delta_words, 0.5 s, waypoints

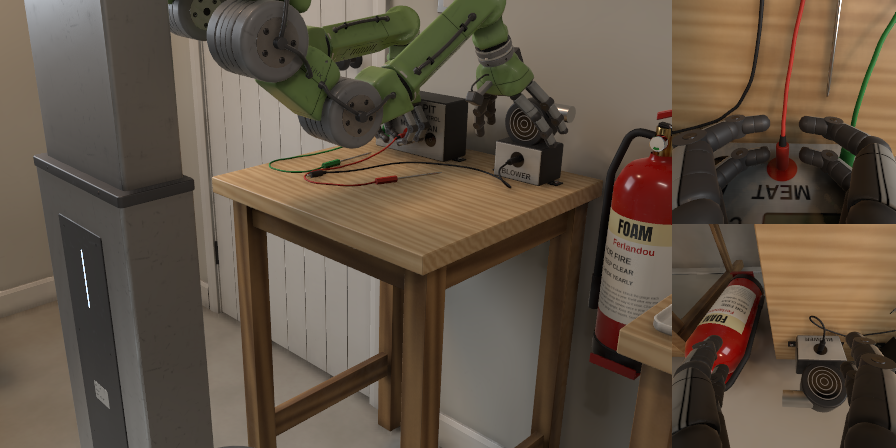R 322 313 1286, 38 88 28, -67 6 74, 126, tips 18 -74 147, 18 74 147, -18 74 147, -18 -74 147. L 136 425 1617, 0 100 0, -67 0 74, 26, tips 18 21 131, 18 -21 130, -18 -22 130, -18 24 131. Base. Camera 454, 0 36 93, 100 1 0

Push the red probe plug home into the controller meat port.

R right 0t500500500i500500500m500500500r500501500 L left 1 up 3 near 4 tipnear 1 tipleft 1 close 1t500499500i500501500m500501500r500496500
